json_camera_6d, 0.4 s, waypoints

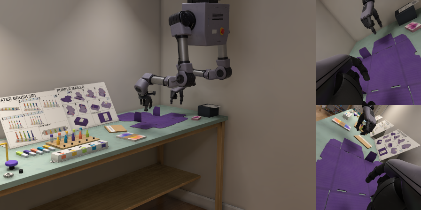R 133 -20 3104, -11 98 13, -86 -3 -51, 49, tips 15 3 126, 25 91 126, 5 44 74, -11 40 66, -27 37 59. L -66 34 2829, 2 95 31, -18 31 -93, 26, tips 15 -19 108, 23 -75 110, 5 -44 75, -11 -40 66, -27 -38 60. Base. Camera 693, 0 -98 -19
{"right": {"position": [0.133, -0.020, 3.104], "rotation": [0.496, 0.171, -0.851, -0.861, -0.032, -0.508], "gripper": 0.049, "thumb": [0.015, 0.003, 0.126], "index": [0.025, 0.091, 0.126], "middle": [0.005, 0.044, 0.074], "ring": [-0.011, 0.040, 0.066], "little": [-0.027, 0.037, 0.059]}, "left": {"position": [-0.066, 0.034, 2.829], "rotation": [0.983, 0.036, -0.180, -0.182, 0.313, -0.932], "gripper": 0.026, "thumb": [0.015, -0.019, 0.108], "index": [0.023, -0.075, 0.110], "middle": [0.005, -0.044, 0.075], "ring": [-0.011, -0.040, 0.066], "little": [-0.027, -0.038, 0.060]}, "base": [0.000, 0.000, 0.000]}

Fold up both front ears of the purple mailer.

{"right": {"position": [0.163, 0.039, 3.092], "rotation": [0.547, 0.167, -0.821, -0.825, -0.060, -0.562], "gripper": 0.035, "thumb": [0.015, 0.012, 0.112], "index": [0.023, 0.077, 0.110], "middle": [0.005, 0.043, 0.075], "ring": [-0.011, 0.040, 0.066], "little": [-0.027, 0.037, 0.059]}, "left": {"position": [-0.032, 0.093, 2.819], "rotation": [0.975, 0.049, -0.218, -0.222, 0.343, -0.913], "gripper": 0.025, "thumb": [0.015, -0.019, 0.108], "index": [0.024, -0.075, 0.110], "middle": [0.005, -0.044, 0.074], "ring": [-0.011, -0.039, 0.066], "little": [-0.027, -0.038, 0.060]}, "base": [0.000, 0.000, 0.000]}
